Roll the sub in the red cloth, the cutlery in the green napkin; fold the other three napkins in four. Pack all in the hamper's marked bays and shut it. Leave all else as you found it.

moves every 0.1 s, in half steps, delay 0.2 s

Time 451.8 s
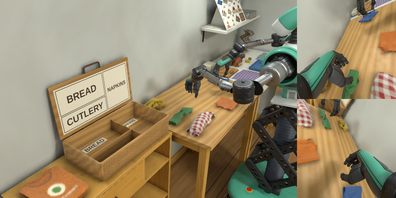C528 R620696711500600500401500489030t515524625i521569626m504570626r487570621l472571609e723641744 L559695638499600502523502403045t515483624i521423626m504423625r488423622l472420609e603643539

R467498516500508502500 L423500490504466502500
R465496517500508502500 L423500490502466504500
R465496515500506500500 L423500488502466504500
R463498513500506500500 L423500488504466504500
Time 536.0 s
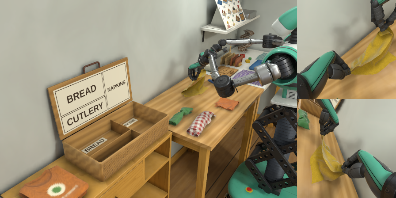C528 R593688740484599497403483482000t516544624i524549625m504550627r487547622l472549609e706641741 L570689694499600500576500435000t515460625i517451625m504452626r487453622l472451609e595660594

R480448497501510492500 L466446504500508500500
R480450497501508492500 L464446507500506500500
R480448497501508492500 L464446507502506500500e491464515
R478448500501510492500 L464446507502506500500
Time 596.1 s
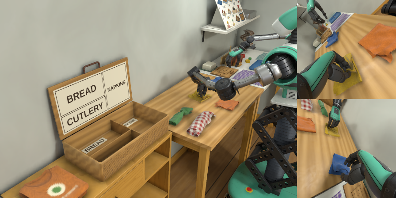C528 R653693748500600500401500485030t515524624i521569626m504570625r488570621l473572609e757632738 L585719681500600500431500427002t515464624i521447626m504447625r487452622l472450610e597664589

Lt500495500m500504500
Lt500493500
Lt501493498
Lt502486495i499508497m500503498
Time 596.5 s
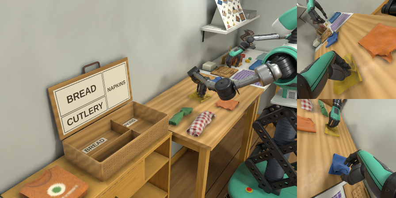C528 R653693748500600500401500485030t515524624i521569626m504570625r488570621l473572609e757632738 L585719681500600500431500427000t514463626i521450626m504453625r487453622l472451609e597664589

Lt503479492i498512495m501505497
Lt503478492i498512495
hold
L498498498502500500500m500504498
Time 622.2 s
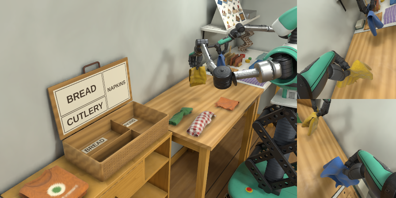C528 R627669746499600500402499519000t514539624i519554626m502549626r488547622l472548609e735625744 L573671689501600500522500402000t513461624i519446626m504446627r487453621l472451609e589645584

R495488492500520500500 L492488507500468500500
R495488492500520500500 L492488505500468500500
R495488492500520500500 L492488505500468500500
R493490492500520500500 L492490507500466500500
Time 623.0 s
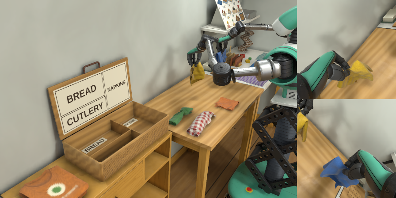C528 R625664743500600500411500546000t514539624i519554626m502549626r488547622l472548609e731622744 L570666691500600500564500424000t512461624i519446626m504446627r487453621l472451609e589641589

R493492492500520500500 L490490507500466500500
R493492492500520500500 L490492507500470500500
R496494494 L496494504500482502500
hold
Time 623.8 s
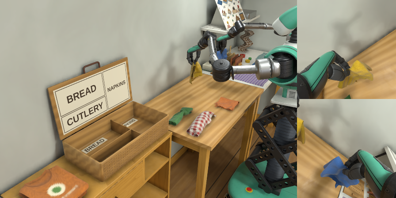C528 R624663741500600500419499559000t514539624i519554626m502549626r488547622l472548609e727620744 L568664693500600501581501441000t512461624i519447626m504445627r487453621l472451609e590640595

hold
R500500500500502500500 B499505500
B495514500
B491525500
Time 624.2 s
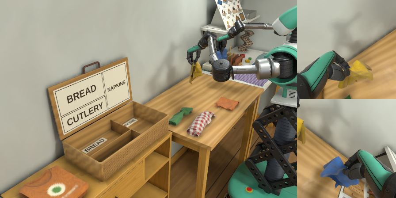C528 R624663741499600500419500559000t514539624i519554626m502549626r488547622l472548609e727620743 L568664693499600500581501441000t512461624i519447626m504445627r487453621l472451609e590640594

B488533500
B486541500
B484546500
B483549500
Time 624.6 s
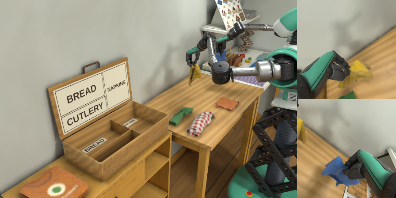C528 R620663728500600500419500559000t514539624i519554626m502549626r488547622l472548609e723620730 L564664679499600500581501441000t512461624i519447626m504445627r487453621l472451609e586640581

B483549500
B483548500
B485544500
B487538500
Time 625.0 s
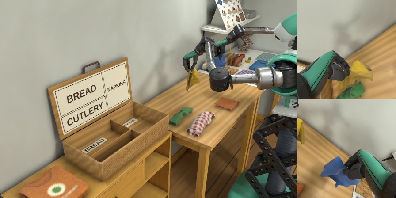C528 R613663707500600500419500559000t514539624i519554626m502549626r488547622l472548609e717620710 L558664658500600501581501441000t512461624i519447626m504445627r487453621l472451609e580640561

L500500504 B490530501
B493520501
B496510500
B499506499
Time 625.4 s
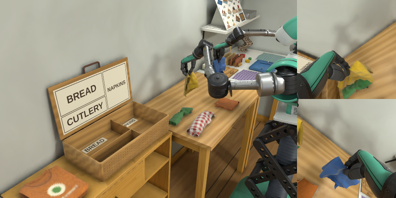C528 R609663693500600501419499559000t514539624i519554626m502549626r488547622l472548609e712620697 L553664644500600501581501441000t512461624i519447626m504445627r487453621l472451609e576640547

B500510500
B500519500
B500529500
B500537500
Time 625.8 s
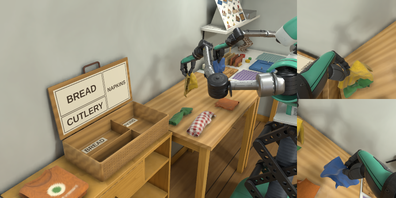C528 R608664692499600500419500559000t514539624i519554626m502549626r488547622l472548609e710620693 L552664643499600500581501441000t512461624i519447626m504445627r487453621l472451609e573640544

B500545500
B500551500
B500556499
B500559499
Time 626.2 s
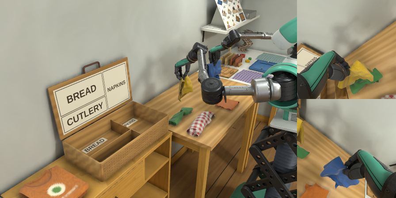C528 R596663676500600500419500559000t514539624i519554626m502549626r488547622l472548609e699620678 L541664627499600500581501441000t512461624i519447626m504445627r487453621l472451609e562640529

B500563500
B500565500
B500565500
B500563500
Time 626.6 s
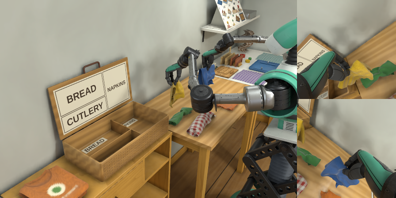C528 R579663652500600500419500559000t514539624i519554626m502549626r488547622l472548609e684620657 L523664603500600500580501441000t512461624i519447626m504445627r487453621l472451609e547640508

B500560500
B500556499
B500551499
B500544500
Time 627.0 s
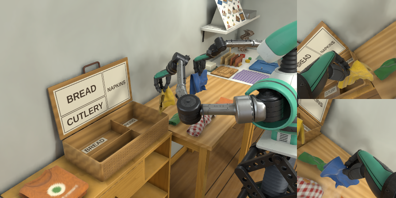C528 R566663634500600500419500559000t514539624i519554626m502549626r488547622l472548609e670620637 L510664586500600501580501441000t512461624i519447626m504445627r487453621l472451609e533640488

B500537500
B500528500
B500520500
B500510500
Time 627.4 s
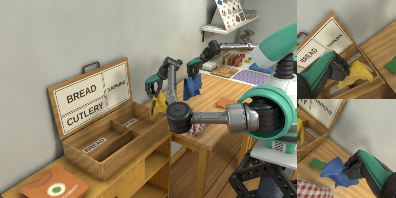C528 R557663621500600501420500559000t514539624i519554626m502549626r488547622l472548609e660620624 L501664573500600501580501440000t512461624i519447626m504445627r487453621l472451609e523640475

hold
hold
hold
hold
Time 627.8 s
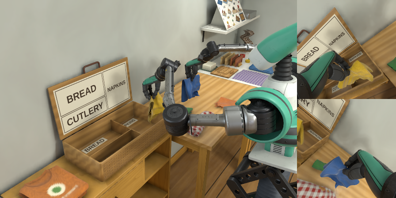C528 R556663620500600500420500559000t514539624i519554626m502549626r488547622l472548609e659620622 L500664571500600500580501440000t512461624i519447626m504445627r487453621l472451609e522640473

hold
hold
hold
hold
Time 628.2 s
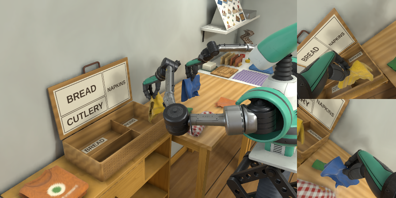C528 R555663620500600500420500559000t514539624i519554626m502549626r488547622l472548609e659620622 L500664571500600501580501440000t512461624i519447626m504445627r487453621l472451609e522640473

hold
hold
hold
hold
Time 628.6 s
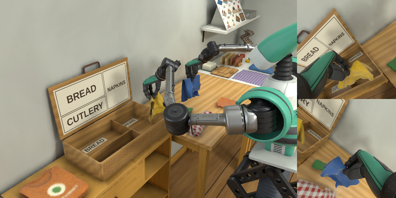C528 R556663620500600500420500559000t514539624i519554626m502549626r488547622l472548609e659620622 L500664571500600500580501440000t512461624i519447626m504445627r487453621l472451609e522640473

hold
hold
hold
hold
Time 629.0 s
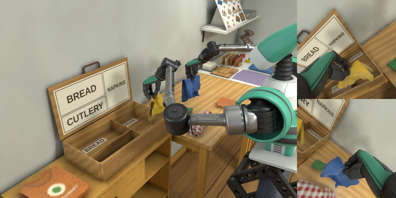C528 R556663620500600500420500559000t514539624i519554626m502549626r488547622l472548609e659620622 L500664571500600500580501440000t512461624i519447626m504445627r487453621l472451609e522640473

hold
hold
hold
hold
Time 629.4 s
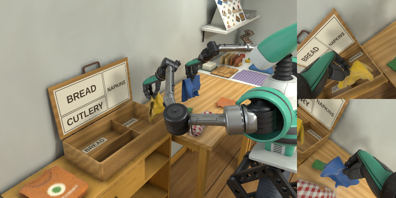C528 R556663620500600500420500559000t514539624i519554626m502549626r488547622l472548609e659620622 L500664571500600500580501440000t512461624i519447626m504445627r487453621l472451609e522640473

R500498500 L500498500
Re500504500 Le498504500
Re498510502 Le496508502
R502498498e498516502 L500498498e494514504
Re498518504 L500494500e492516505
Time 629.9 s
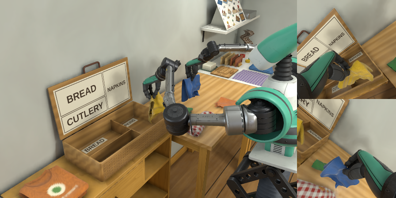C528 R556663620500600500420500559000t514539624i519554626m502549626r488547622l472548609e659621622 L500664571500600500580501440000t512461624i519447626m504445627r487453621l472451609e521641474

Re496522504 Le492518507
Re494528504 Le491522509
Re494528504 Le489524509
R502498500e492534507 Le489528511
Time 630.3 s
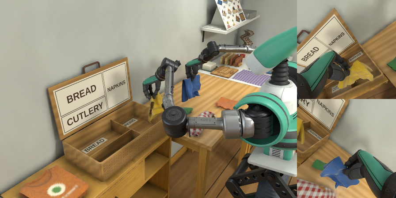C528 R556663620500600500419499559000t514539624i519554626m502549626r488547622l472548609e658626623 L500664571500600501580501440000t512461624i519447626m504445627r487453621l472451609e520644475

Re492532507 Le489526513
Re490532507 Le489526513
Re488534507 Le487528513
Re486536507 Le487528515
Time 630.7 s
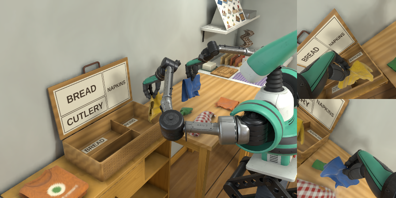C528 R556663620500600500419500559000t514539624i519554626m502549626r488547622l472548609e657633624 L500664571500600501580501440000t512461624i519447626m504445627r487453621l472451609e517650477

Re486536507 Le487528517
R500498500e484536507 Le487528517
Re484536507 Le487528517
Re482536507 Le487528519
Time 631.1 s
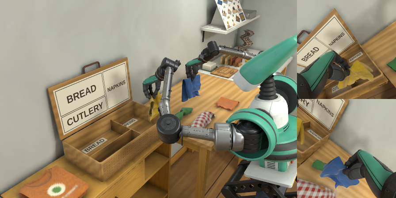C528 R556663620499600500420500559000t514539624i519554626m502549626r488547622l472548609e654640626 L500664571500600501580501441000t512461624i519447626m504445627r487453621l472451609e515656480

R502500500e484530505 Le489524517
Re486524505 L500500500e493520513
Re488518503 Le495514510
R500500498 L502502498
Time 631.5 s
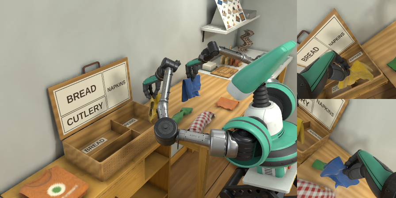C528 R556663620500600500419500559000t514539624i519554626m502549626r488547622l472548609e651647627 L500664571500600501580501441000t512461624i519447626m504445627r487453621l472451609e512661484

Re492512503 Le496512504
R500500500
hold
hold
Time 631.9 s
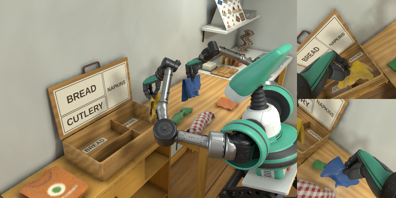C528 R556663620500600500419500559000t514539624i519554626m502549626r488547622l472548609e650650628 L500664571500600500580500441000t512461624i519447626m504445627r487453621l472451609e512663485

hold
L500502500
hold
hold
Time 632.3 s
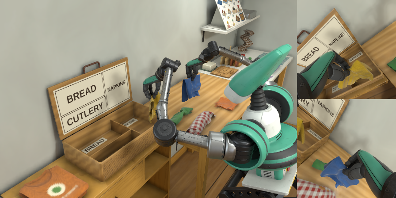C528 R556663620499600500419499559000t514539624i519554626m502549626r488547622l472548609e650649628 L500664571500600501580501441000t512461624i519447626m504445627r487453621l472451609e512663485

hold
hold
hold
hold
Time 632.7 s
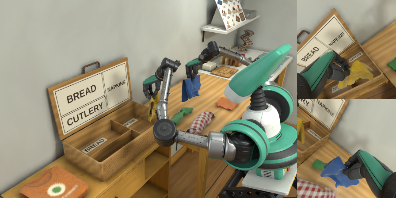C528 R556663620499600500419500559000t514539624i519554626m502549626r488547622l472548609e650649628 L500664571500600501580501441000t512461624i519447626m504445627r487453621l472451609e512663485

hold
L492506507498500498500
L483514513498500496500
L479518516496502496500
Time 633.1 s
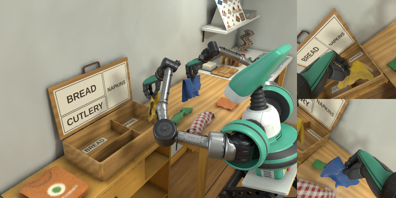C528 R556663620500600500419500559000t514539624i519554626m502549626r488547622l472548609e650649628 L499665571500600500580500440000t512461624i519447625m504445627r487453621l472451609e512663485

L479520514496502496500
L481522513496500494500
L483524513498500494500
L483526513498502496500
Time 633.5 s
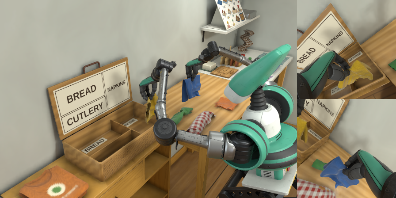C528 R556663620500600500419500559000t514539624i519554626m502549626r488547622l472548609e650649628 L495669575504600497580495440000t512461624i519447625m504445627r487453621l472451609e513664488

L483528511496502496500
L485530511496500496500
L487530511498500496500
L487534509498500496500
